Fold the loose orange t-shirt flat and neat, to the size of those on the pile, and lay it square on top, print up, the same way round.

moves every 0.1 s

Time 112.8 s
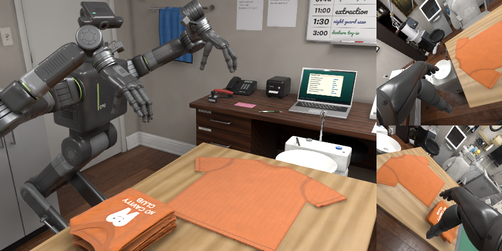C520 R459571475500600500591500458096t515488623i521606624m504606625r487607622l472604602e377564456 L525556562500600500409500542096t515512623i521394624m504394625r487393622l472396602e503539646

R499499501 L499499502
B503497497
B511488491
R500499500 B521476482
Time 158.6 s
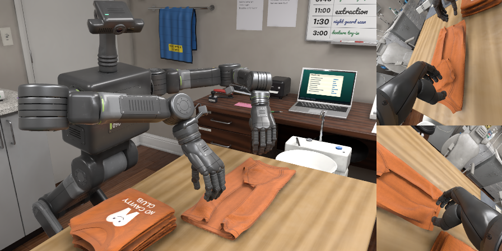C520 R509612443489599508582514444034t515522624i521571626m504571626r487572622l473574609e426547414 L555613511498600507502494600033t514477625i521429625m504429625r487428621l473426609e542571607

R501490501 L520499502498519500500
R500491500499500499500 L520501502498519500500
R501490500499500499500 L520500503498518499500
R501490501499500499500 L520501503498517499500e503501488
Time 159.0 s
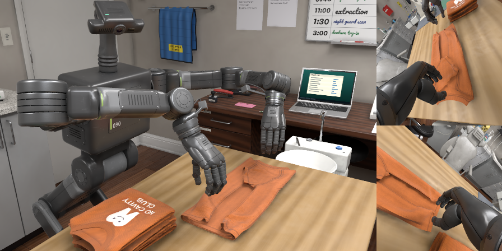C520 R510609443490599507582512444034t515522624i521571626m504571626r487572622l473574609e426545415 L563613512499600504525496597033t514477625i521429625m504429625r487428621l473426609e543574603

R501491501499500499500 L519501503498516499500
R501491500499500498500 L519501503498515500500
R501492500 L517501502499513500500
R501492500 L517500502499512500500
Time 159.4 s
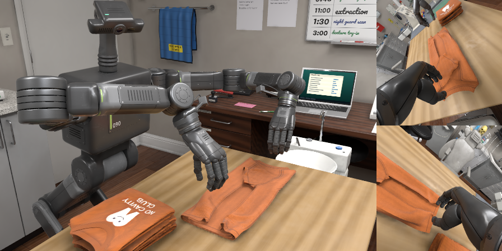C520 R511606443492600506582510444034t515522624i521571626m504571626r487572622l473574609e426544415 L571614513500600502545499589033t514477625i521429625m504429625r487428621l473426609e544575597

R501493500 L515500502499511499500
R501494500499500499500 L513501502499510499500
R500496501 L507500501
L502499500500502500500
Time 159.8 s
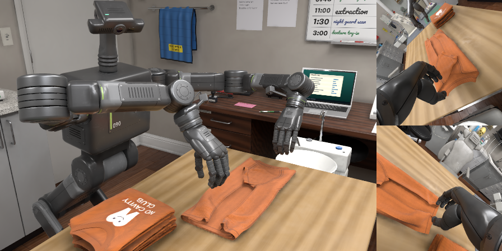C520 R512604444493600505582509444034t515522624i521571626m504571626r487572622l473574609e426543415 L576615513500600500556500583033t514477625i521429625m504429625r487428621l473426609e545575591

hold
R499499500
hold
hold
hold
R499499499
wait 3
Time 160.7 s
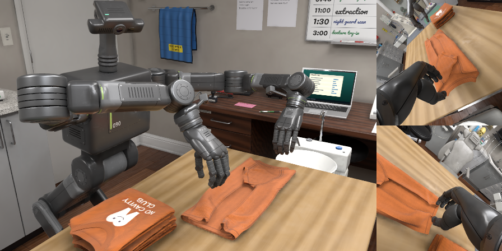C520 R512604443493600505582509444034t515522624i521571626m504571626r487572622l473574609e426543415 L576615513500600501556500583033t514477625i521429625m504429625r487428621l473426609e546575591

B503497500
B510489500
R499500498 B517480500
B519479499
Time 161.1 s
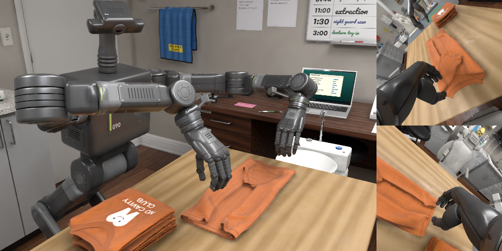C520 R513603439493600504582509444034t515522624i521571626m504571626r487572622l473574609e427543410 L577615509500600500556500583033t514477625i521429625m504429625r487428621l473426609e546575585

B513486499
hold
hold
hold
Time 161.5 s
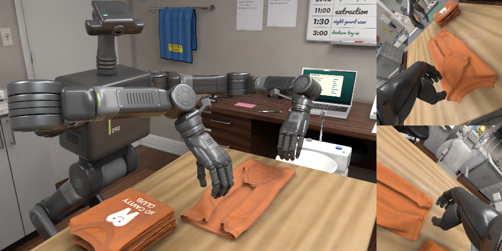C520 R513604433493600505582509444034t515522624i521571626m504571626r487572622l473574609e427543405 L577615503500600500556499583033t514477625i521429625m504429625r487428621l473426609e547575581

hold
hold
hold
hold
